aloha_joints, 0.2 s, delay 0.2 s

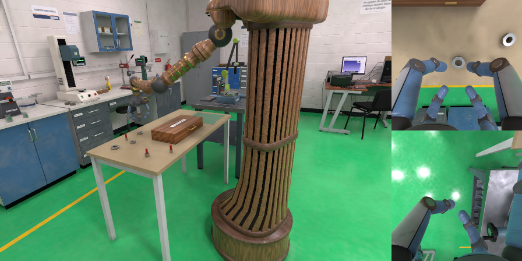R joints 88 104 -128 102 98 -50 29, 453 -689 242, 0 0 -100, 92 -40 0, 17, tips 0 -19 179, 146 0 157, 0 18 179, -146 0 157. L joints 45 52 -62 62 44 -92 -15, 783 450 138, 0 1 -100, -93 38 1, 65, tips 0 43 179, 42 0 179, 0 -42 179, -43 0 179. Torso joints 524. Base. Camera -815 1125 641, 74 -57 -35, -62 -78 -4
[0.777, 0.906, -1.091, 1.079, 0.766, -1.600, -0.268, 0.33, 0.000, 0.043, 0.179, 0.042, 0.000, 0.179, 0.000, -0.042, 0.179, -0.043, 0.000, 0.179, 1.540, 1.819, -2.241, 1.784, 1.715, -0.876, 0.512, 0.09, 0.000, -0.019, 0.179, 0.146, 0.000, 0.157, 0.000, 0.018, 0.179, -0.146, 0.000, 0.157, 0.524, 0.000, 0.000, 0.000]

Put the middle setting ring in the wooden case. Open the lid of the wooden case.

[0.776, 0.905, -1.091, 1.076, 0.765, -1.597, -0.269, 0.33, 0.000, 0.043, 0.179, 0.042, 0.000, 0.178, 0.000, -0.042, 0.178, -0.043, 0.000, 0.179, 1.517, 1.823, -2.236, 1.937, 1.597, -0.868, 0.664, 0.09, 0.000, -0.019, 0.179, 0.147, 0.000, 0.158, 0.000, 0.019, 0.179, -0.145, 0.000, 0.158, 0.526, 0.000, 0.000, 0.000]
